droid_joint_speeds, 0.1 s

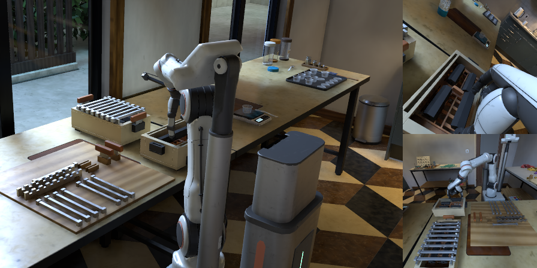R joints 41 11 87 -50 74 38, 466 -460 132, -1 6 -100, -2 -100 -6, 56, tips 21 14 177, 21 118 178, 9 64 89, -14 60 80, -31 60 72. Torso joints 237. Base. Camera -575 1062 867, 49 -79 -38, -83 -55 8

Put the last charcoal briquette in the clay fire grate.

[0.00, 0.01, 0.01, 0.00, -0.02, 0.02, 0.70, 0.000, 0.000, 0.000, 0.000, 0.000, 0.000, 0.000, 0.000, 0.000, 0.000, 0.000, 0.000, 0.000, 0.000, 0.000, 0.000, 0.000, 0.000, 0.00]
